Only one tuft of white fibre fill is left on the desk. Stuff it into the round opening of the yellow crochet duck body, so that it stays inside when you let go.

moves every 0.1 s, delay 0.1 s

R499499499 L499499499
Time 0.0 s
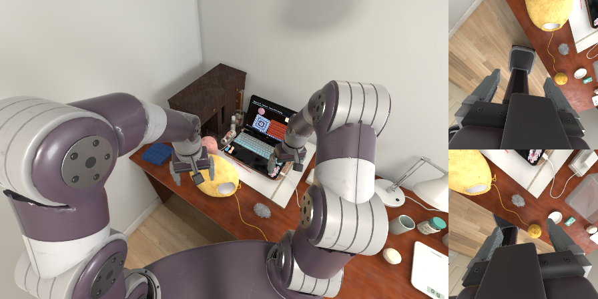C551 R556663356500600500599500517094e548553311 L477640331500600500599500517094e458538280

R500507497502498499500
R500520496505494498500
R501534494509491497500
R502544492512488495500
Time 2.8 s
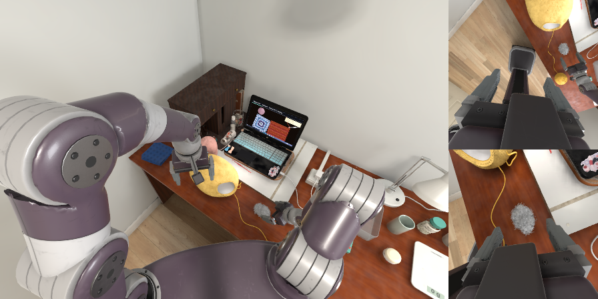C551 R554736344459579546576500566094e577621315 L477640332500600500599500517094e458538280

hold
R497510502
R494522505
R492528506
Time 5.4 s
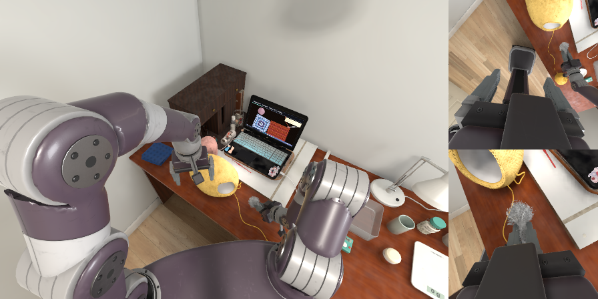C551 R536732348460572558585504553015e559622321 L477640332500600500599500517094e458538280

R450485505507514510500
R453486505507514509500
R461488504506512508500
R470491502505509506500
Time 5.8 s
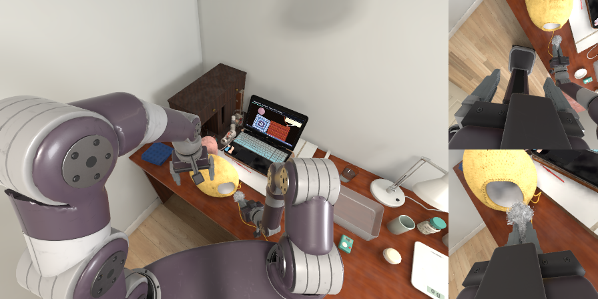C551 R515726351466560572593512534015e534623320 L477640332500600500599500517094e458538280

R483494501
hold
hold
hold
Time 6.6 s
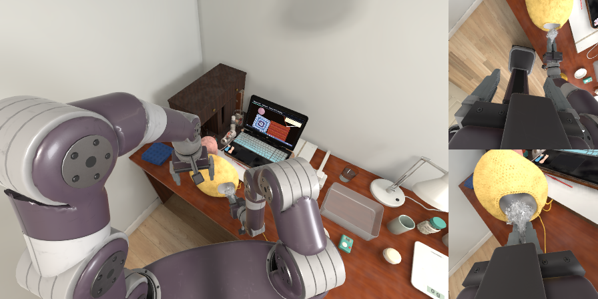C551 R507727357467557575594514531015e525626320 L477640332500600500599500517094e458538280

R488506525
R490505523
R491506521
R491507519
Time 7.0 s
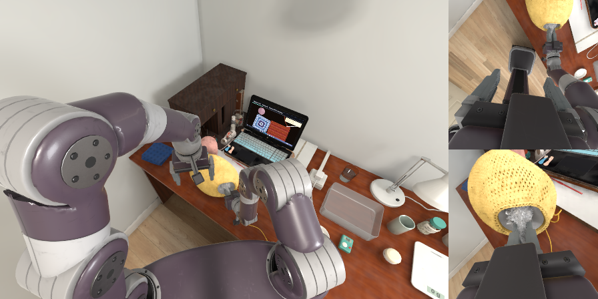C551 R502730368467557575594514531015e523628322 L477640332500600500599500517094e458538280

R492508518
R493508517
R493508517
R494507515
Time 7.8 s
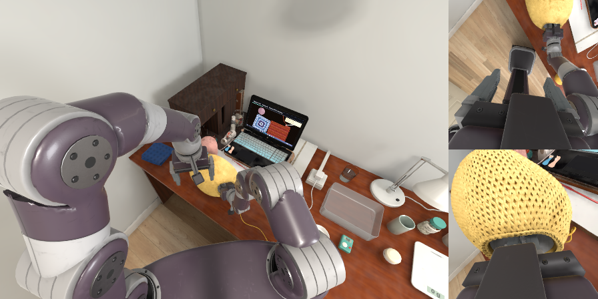C551 R497736379467557575594514531015e521634324 L477640331500600500599500517094e458538280

R500499499500500500536
hold
R500499499
hold
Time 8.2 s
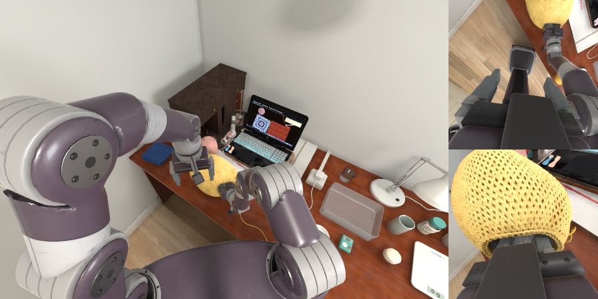C551 R497736380467558575594514531051e521634324 L477640331500600500599500517094e458538280

R500498498
R503496493
R506493487
R508491482
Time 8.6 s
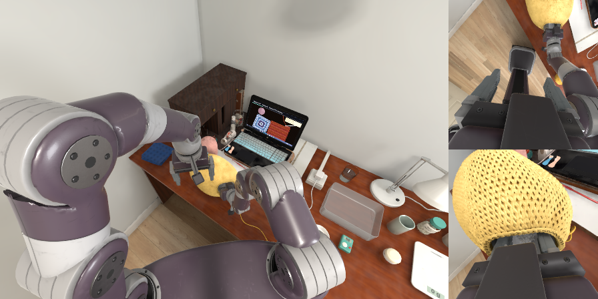C551 R498735378467558575594514531051e522633324 L477640331500600500599500517094e458538280

R509489478
R511486472
R514483466
R516481463
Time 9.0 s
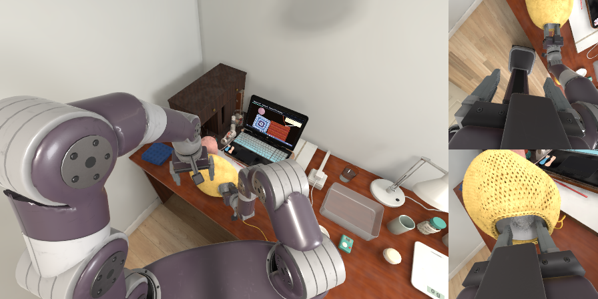C551 R504729366467558575594514531051e523626322 L477640331500600500599500517094e458538280

R516481463
R513484469
R510488475501500501540
R506493486501500500540
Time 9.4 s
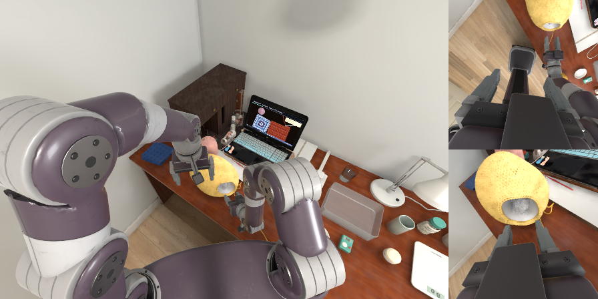C551 R509723354467558575594514531051e526620319 L477640332500600500599500517094e458538280

R502497495500500500535
hold
hold
R500499499501500500500
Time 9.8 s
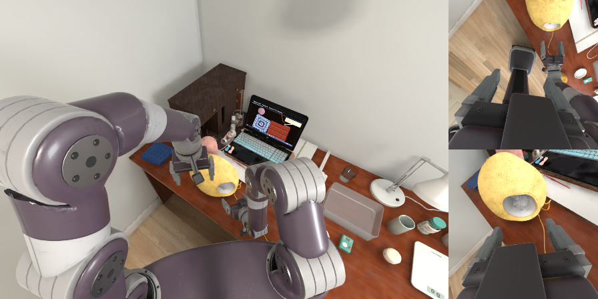C551 R510722352467558575594514531094e527620319 L477640332500600500599500517094e458538280

hold
hold
hold
hold
hold
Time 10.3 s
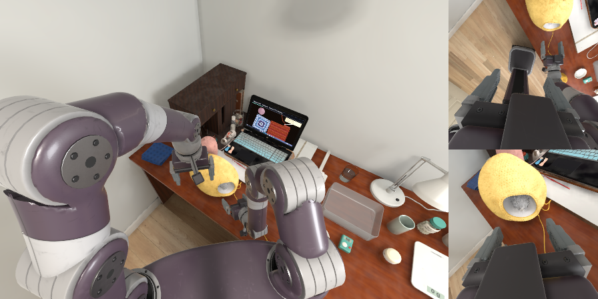C551 R510722352467557575594514531094e527620319 L477640332500600500599500517094e458538280

hold
hold
hold
hold
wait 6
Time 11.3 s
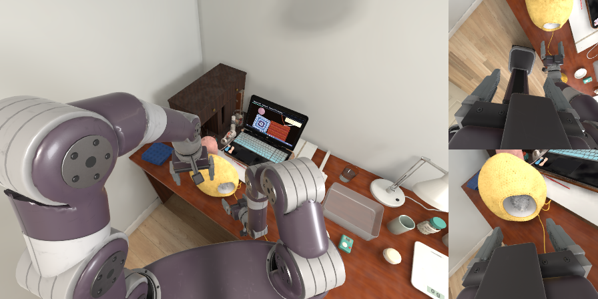C551 R510722352467557575594514531094e527620319 L477640332500600500599500517094e458538280

done
